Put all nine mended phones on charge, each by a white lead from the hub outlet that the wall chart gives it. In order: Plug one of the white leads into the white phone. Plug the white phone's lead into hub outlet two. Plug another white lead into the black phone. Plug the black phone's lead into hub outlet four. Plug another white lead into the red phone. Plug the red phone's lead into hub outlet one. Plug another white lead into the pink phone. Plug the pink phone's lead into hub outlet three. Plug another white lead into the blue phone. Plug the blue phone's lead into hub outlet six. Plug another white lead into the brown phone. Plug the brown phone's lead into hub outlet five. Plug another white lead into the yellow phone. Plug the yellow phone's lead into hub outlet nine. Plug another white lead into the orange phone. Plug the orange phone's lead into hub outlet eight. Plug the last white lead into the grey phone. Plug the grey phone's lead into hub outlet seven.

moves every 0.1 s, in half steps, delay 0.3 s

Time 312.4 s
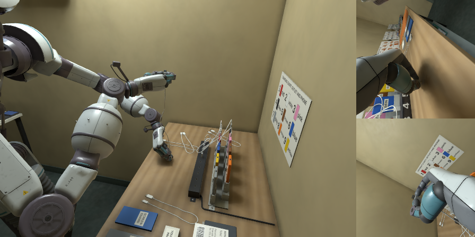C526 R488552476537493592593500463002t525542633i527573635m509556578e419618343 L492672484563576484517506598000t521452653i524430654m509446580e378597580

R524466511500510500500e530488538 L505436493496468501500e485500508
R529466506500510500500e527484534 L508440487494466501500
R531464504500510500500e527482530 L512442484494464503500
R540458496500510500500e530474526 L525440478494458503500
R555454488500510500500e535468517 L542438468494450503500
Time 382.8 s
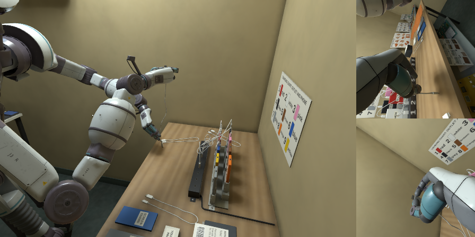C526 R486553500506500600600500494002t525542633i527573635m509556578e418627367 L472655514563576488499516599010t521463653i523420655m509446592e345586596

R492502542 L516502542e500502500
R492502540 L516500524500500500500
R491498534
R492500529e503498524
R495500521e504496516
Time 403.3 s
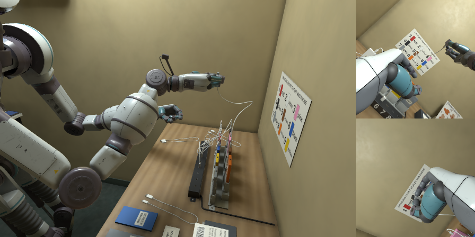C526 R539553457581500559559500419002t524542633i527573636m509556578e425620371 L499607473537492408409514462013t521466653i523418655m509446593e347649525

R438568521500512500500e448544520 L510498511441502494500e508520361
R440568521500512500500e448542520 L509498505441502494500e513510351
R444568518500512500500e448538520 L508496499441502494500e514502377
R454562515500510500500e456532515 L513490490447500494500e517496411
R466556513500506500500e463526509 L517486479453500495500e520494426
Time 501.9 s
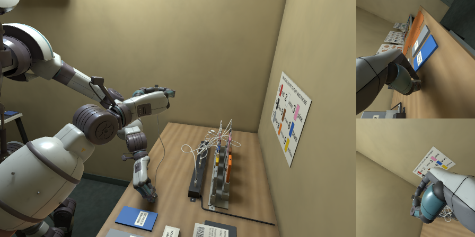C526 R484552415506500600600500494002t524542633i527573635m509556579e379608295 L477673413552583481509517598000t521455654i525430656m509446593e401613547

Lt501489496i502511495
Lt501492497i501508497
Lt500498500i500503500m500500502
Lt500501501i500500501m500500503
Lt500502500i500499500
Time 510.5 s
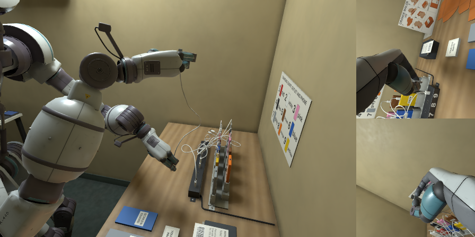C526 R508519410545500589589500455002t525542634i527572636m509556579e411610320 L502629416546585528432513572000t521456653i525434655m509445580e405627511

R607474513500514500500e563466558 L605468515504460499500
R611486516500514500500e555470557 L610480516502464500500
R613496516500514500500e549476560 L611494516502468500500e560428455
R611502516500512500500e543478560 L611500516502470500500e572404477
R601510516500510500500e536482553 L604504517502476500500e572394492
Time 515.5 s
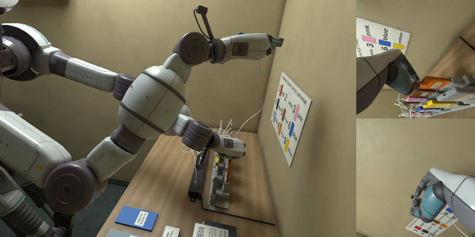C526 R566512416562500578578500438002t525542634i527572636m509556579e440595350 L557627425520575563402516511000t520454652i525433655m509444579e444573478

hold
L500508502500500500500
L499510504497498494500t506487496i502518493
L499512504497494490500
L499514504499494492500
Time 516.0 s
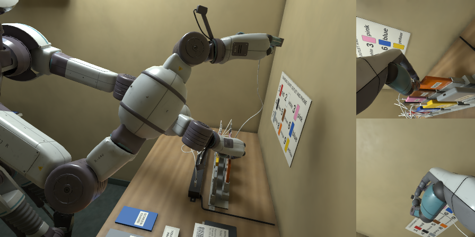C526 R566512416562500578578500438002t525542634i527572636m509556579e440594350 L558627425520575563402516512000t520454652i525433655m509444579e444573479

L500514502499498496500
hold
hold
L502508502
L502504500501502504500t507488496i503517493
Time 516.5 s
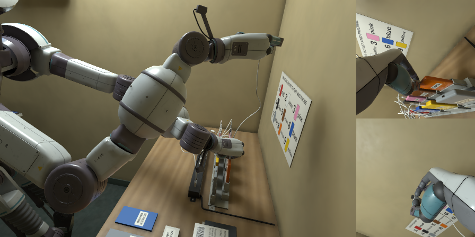C526 R565512416562500578578500438002t525542634i527572636m509556579e440594350 L557627426523574563403523508000t520454652i525433655m509444579e444574479

L502504498
L501504496
L499506496498504500500
L497506496498506500500i503515494
Rt501509495i501492495 L500506500500498500500
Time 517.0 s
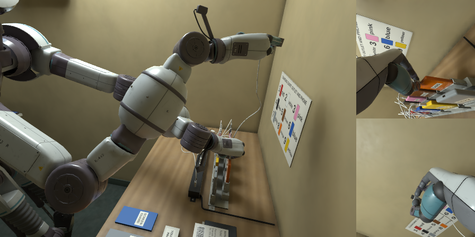C526 R566512416562500578578500438002t525542634i527572636m509556579e440594350 L558627426522574563403521509000t521455652i525434655m509444579e444574479

L502506502500488502500
L502506502498494502500
L500508502498502500500
L499510504500504498500
L498510502499500496500
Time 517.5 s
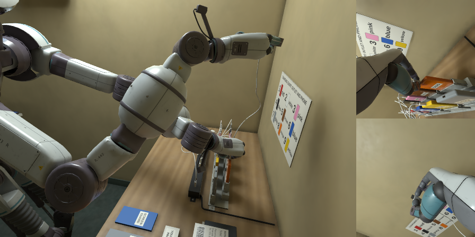C526 R566512416562500578578500438002t525542634i527573635m509556579e440594350 L558627425521575563402521507000t521455652i526434655m509444579e444574478

hold
hold
L500510500
hold
hold
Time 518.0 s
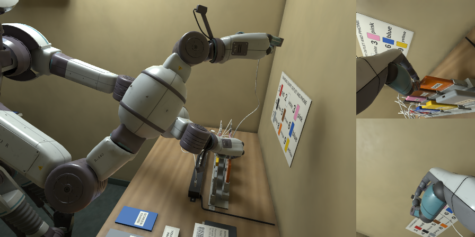C526 R566512416562500578578500438002t525542634i527573635m509556579e440594350 L558627426523574563403523508000t521455652i526434655m509444579e444574479

Lt507488497
hold
hold
R502502500
hold
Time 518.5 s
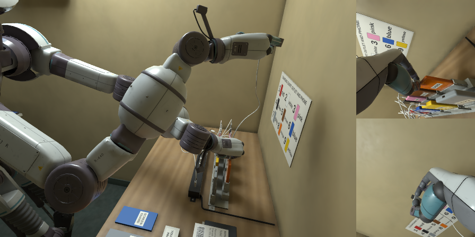C526 R566512416562500578578500438002t525542634i527573635m509556579e440594350 L557627426523574563403523508000t521455652i526434655m509444579e444574479

hold
L502506500
L502502500500500500500
L502502500
hold
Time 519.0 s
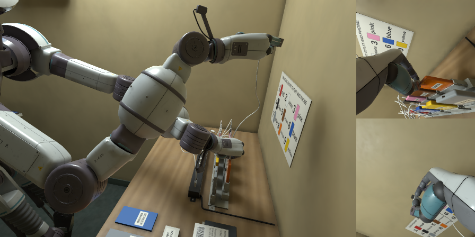C526 R565512416562500578578500438002t525542634i527573635m509556579e440595350 L557627426523574563403523508000t522455653i526434655m509444579e444574479

hold
hold
hold
hold
L500500500t503494498i501507497
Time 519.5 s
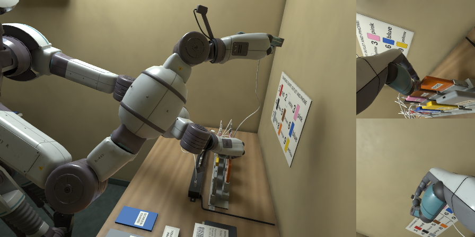C526 R566512416562500578578500438002t525542634i527573635m509556579e440594350 L558627426523574563403523508000t522455653i526434655m509444579e444574479

Lt500499500i500501500
L500500500t500501500i500499500
L500498500
L500496498500502502500t501501500i500499500
L500492498501504504500i500499500
L502486498499508506500t500505500i499495500m500500501
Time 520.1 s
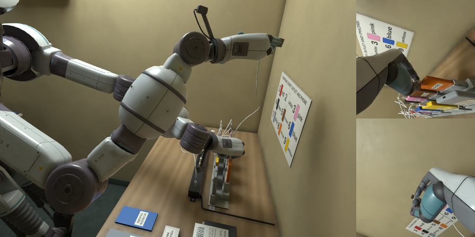C526 R566512416562500578578500438002t525542634i527573635m509556579e440594349 L558627426523574563403523508000t522457653i526432655m509444579e444574479

L502482498497510507500t499506500i498491500m500501506
L502484500497508507500i498492500m500500507e507484517
L500490500499504506500t499501500m500500507
L500494498m500499504
L500500498498502500500t500498500m500500503
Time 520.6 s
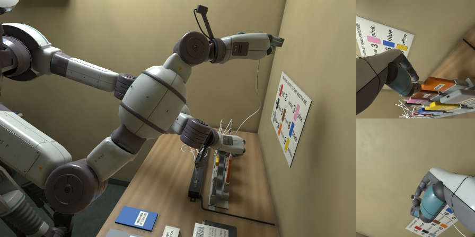C526 R566512416562500578578500438002t525542634i527573635m509556579e440594349 L558623425524576561403519514007t522462653i525425655m509445583e445572483

Lm500500503
hold
Lm500500502
Lm500500502
Lm500501503
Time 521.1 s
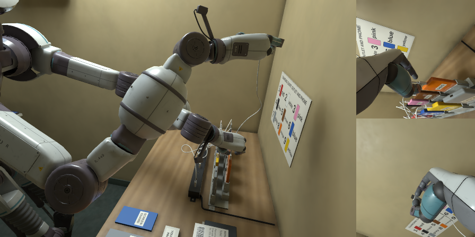C526 R566512416562500578578500438002t525542634i527573635m509556579e440594349 L558622425524577560403518516008t522462653i524423655m509444589e445571484

hold
L500502498500500502500t500497500i500504500
L497504494t500495500i501505500
L495504493500500502500i501506500
Lt500496500i501506500
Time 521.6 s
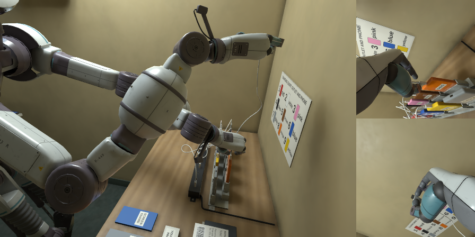C526 R566512416562500578578500438002t525542634i527573635m509556579e440594350 L558622425523577560403518515007t522461653i524423655m509445593e445571484

Lt499496500i500506500
L500500500t499496500i500506500
Lt500495500
Lt501498499i501504498
Lt501495498i501507497m500500497
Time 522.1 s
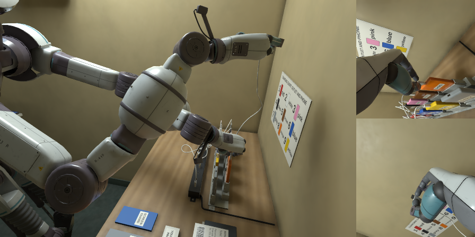C526 R566512416562500578578500438002t525542634i527573635m509556579e440594350 L557623424522577560403516515000t521455653i524431656m509445593e445571483

Lt501492498i502509498m500501496
Lm500501496
Lm500500496
Lm500500496
hold
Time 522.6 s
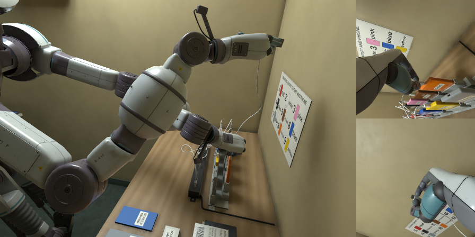C526 R566512416562500578578500438002t525542634i527573635m509556579e440594350 L557623424522577560403516515000t521454653i525433655m509446590e445571483

Lm500500498
L502504502
Lm500500501
L501506504
L499510504
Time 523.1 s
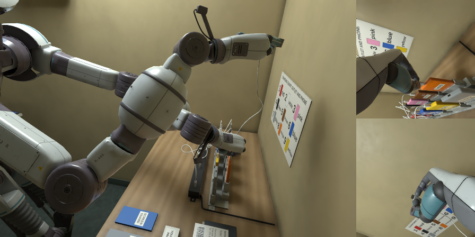C526 R566512416562500578578500438002t525542634i527573635m509556579e440595350 L557622424522577560403516515000t521453654i526434656m509446585e445571483

L499512504500498498500
L499514504499498496500
hold
hold
L503512506t502492498i501510497
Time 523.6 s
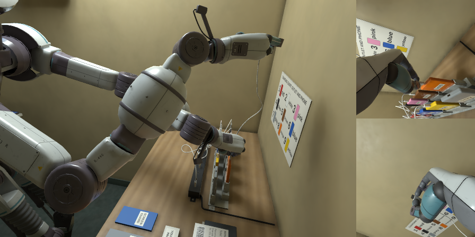C526 R565512416562500578578500438002t525542634i527573635m509556579e440595349 L557623424524577560403518515000t520453653i525433656m509446586e445572483

hold
Lt502490497i501512496m500500498
Lt503489497i502513496
Lt502492498i501509497
L501512506500498498500
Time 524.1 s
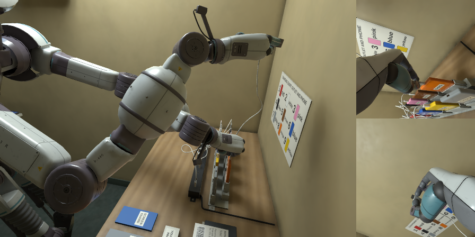C526 R565513416562500578578500438002t525542634i527573635m509556579e440595350 L557623424524577560403519515000t520453653i525434656m509446586e445572483

L499518508496496488500m500500501
L499522510496494484500t503490497i502509497m500500502
L499524510498494488500
L503528508499496494500
L503530506500498498500
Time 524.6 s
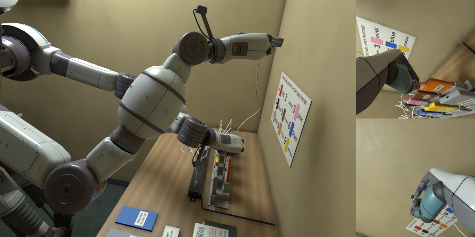C526 R565512416562500578578500438002t525542634i527573635m509556579e440595349 L557623424528576559404526512000t519453654i525435655m509446585e444574484

L503524506500498500500
L503526510t503489498i501510497
Lt504488497i502511496m500500499
Lt504487497i502513496m500500498
hold
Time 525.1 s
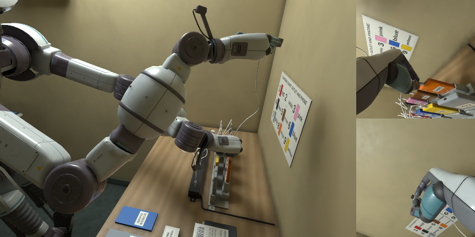C526 R565512416562500578578500438002t525542634i527573635m509556579e440595350 L557624424530575559405530510000t518453653i525434655m509446586e444575484

Lt506487496i502518494m500499498
hold
Lt507484495i503518494m500499498
hold
L500506502t507482495i504520493m500500497
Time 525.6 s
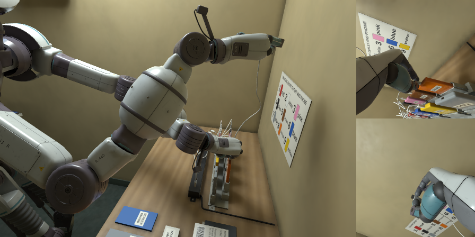C526 R566512416562500578578500438002t525542634i527573635m509556579e440594350 L557627425529575559405530510000t516453653i525433656m509445584e444576484

Lt506481494
hold
hold
Lt505481494i498520492m500499498
hold
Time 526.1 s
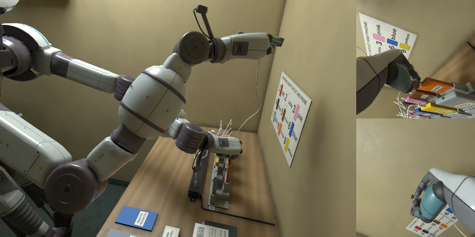C526 R566512416562500578578500438002t525542634i527573635m509556579e440594350 L557626425529575559405530509000t518452654i530435656m509445580e444576484

hold
Lt509480494i503519493
hold
hold
hold
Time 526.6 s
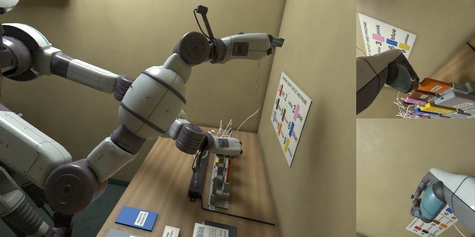C526 R566512416562500578578500438002t525542634i527573635m509556579e440594349 L557627425529575559405530510000t515453654i525434655m509444578e443576484

L498506500499498496500t509479493i504521492
L497508496499496492500t509477492i504522491
L497510496499496494500
L497514496499498496500i501523491
L500514498500498498500
L500514498500498498500t510480493
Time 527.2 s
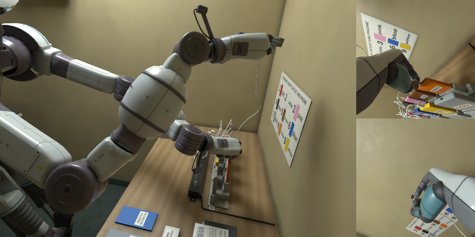C526 R566512416562500578578500438002t525542634i527573635m509556579e440594350 L557627425531574559406533508000t516451653i528434656m509444578e443577483

L500514502
hold
hold
hold
hold
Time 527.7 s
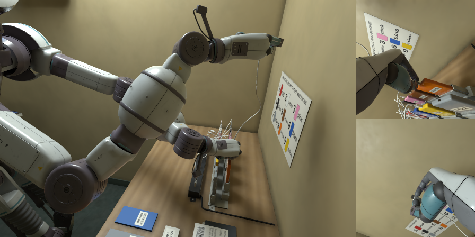C526 R565512416562500578578500438002t525542634i527573635m509556579e440595350 L557627424532573560407536506000t514451653i525433656m509444578e443578482

L502508502501504510500t506490497i502512496
L506504501503508520500t501500500i500499500
L508502501504510526500t500501500
L506500501503510524500e508478499
L502496500502506514500t501501500i500501500
L500494498i500500501
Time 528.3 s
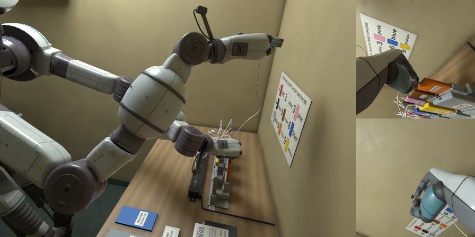C526 R566513416562500578578500438002t525542634i527573635m509556579e440595350 L557628424528575560404527510000t513452653i524431656m509444578e444576482

L500494498t501504500i499496500m500500501
Lt504508500i498489500m500501506
Lt507512500i498487498m500500507
Lt506507500i499489499m500500507
Lt503502500i500498498m500499505
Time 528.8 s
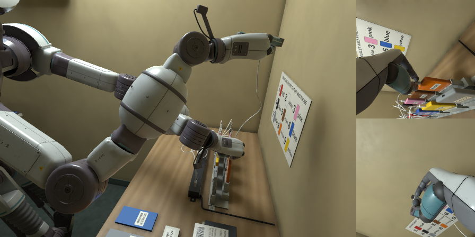C526 R566512416562500578578500438002t525542634i527573635m509556579e440594350 L557626424524576560403519514000t514456653i524431656m509444579e444573482

Lt501497500i500502500
Lm500500503
L500504500i500502500
Lm500500502
Lm500501502
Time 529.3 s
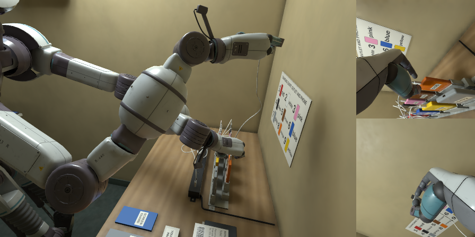C526 R566512416562500578578500438002t525542634i527573635m509556579e440594350 L557626424523577560403519514010t521463653i523421655m509444588e444573482

hold
hold
L497498496t500504500i499496500m500501501
L497496490
L491490483498500500500
L483486480496500501500i500499500
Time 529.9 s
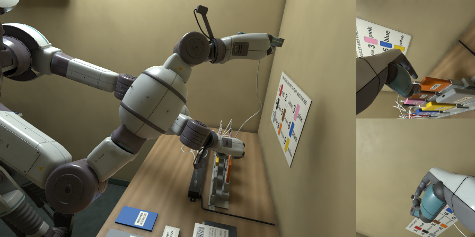C526 R566512416562500578578500438002t525542634i527573635m509556579e440595350 L557627424523577560403519514008t521462653i523422655m509445592e444573482

L463482485490500499500e505490534
L441482496484500498500e502498568
L417482512475502498500e491520602
L397484525467502499500e479538622
R500502502 L386482535463500497500e468542628
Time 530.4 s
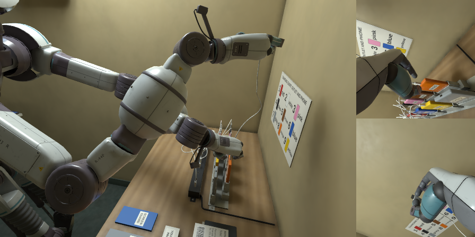C526 R566513416562500578578500438002t525542634i527573635m509556579e440595349 L551623419524580555403520513013t521465653i523418655m509446593e445572489

R500504502 L384484535461500498500e457546621
R500506500 L394484534459500498500e450548612
R500508498 L408486536455500498500e443550607
R500510498 L427488539451502499500e432550605
R500508502 L446488542447502498500e424550602
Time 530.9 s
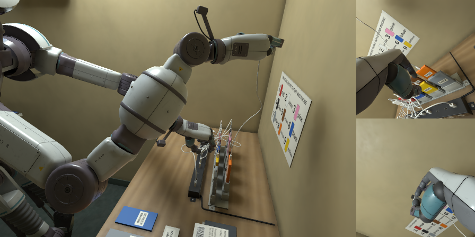C526 R566513417562500578578500438002t525542634i527573635m509556579e440595350 L523618425530592526404529508013t521465653i523418655m509446593e435584522

R497510507500502500500 L458490543443502496500e415550597
R491518509500504500500 L464494544441502494500e406552592
R484522514500504498500 L468494543440502493500e399548585
R479526521500506500500 L470494543440502493500e394546576
R477532526500508500500 L470494541438502493500e390548566
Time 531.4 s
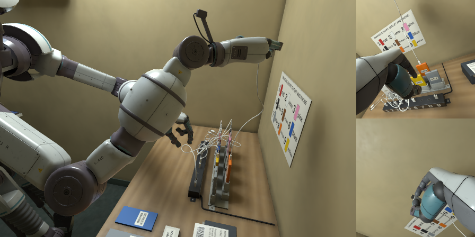C526 R565516417563501578578500437002t525542634i527573635m509556579e439598350 L506614434534592480406533494013t521465653i523418655m509446593e414597549

R474534530500508500500 L468498541438502493500
R474538530500508500500 L470500541438502493500
R474534530502508500500 L471496539438504493500
R474536528500508500500 L477500534438504493500
R474538528500508500500e478534527 L485502533438502493500
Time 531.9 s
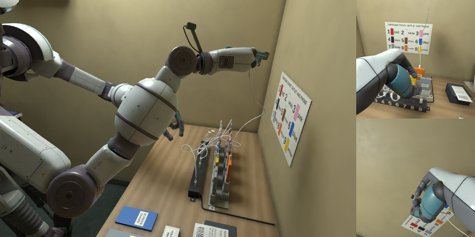C526 R559524423568501574574500432002t525542634i527573635m509556579e434607357 L498611443538565435408531477013t521465653i523418655m509446593e385610565

R474538528500508500500 L492502529438500491500
R472538530500508500500 L500500526438500491500
R468544529500508500500 L505502523438502493500
R462548530500510500500e464540528 L509502523438502493500
R454554529500510500500e466534501 L509504523438500493500
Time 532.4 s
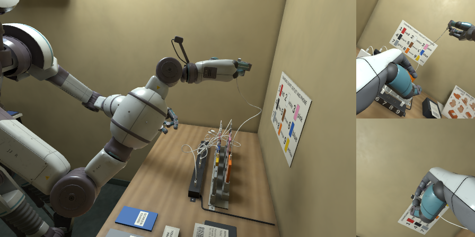C526 R552534430573500568568500427002t525542634i527573635m509556579e428617366 L493608450539518410409521464013t521465653i523418655m509446593e359630557

R447558528500510500500e461534496 L507502519438500493500
R445564524500512500500e454540507 L507502517438500493500
R441562527500512500500e461532494 L508498515438500493500
R442568529500512500500e459532494 L510500513438500493500
R442568529500512500500e453536507 L513496508440500493500
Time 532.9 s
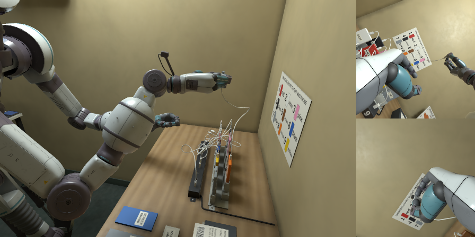C526 R540548437579500561561500421002t525542634i527573635m509556579e417628369 L495605457537465414409505459013t521465653i523418655m509446593e349646531

R442568529500510500500e456532502 L516492496447502494500
R442568529500510500500e461526496 L516488482453502495500
R443570526500512500500e454530507 L518484469463500497500
R447568524500512500500e448532518 L519482463471500498500
R457562522500508500500e452528517 L514486470482500499500
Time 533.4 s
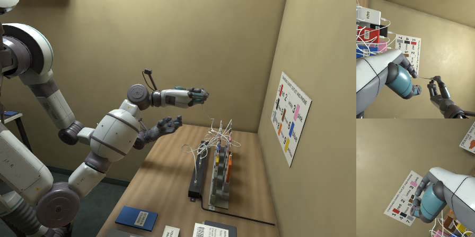C526 R524566444585500552552500415002t525542634i527573635m509556579e405636368 L498601460531424443408490462013t521465653i523418655m509446593e351653504

R468552519500506500500e461522512 L510492482490500499500
R481542511 L505498493
R491530505 L502500498498500500500
R498518502
R500512500 L500500498
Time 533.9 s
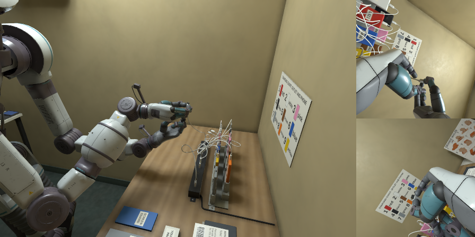C526 R512582449589500545545500411002t525542634i527573635m509556579e394643371 L502597453530414459408485465013t521465653i523418655m509446593e354653491

hold
hold
hold
L508500503t500497500i500504500
L519500505t500498500i500503500
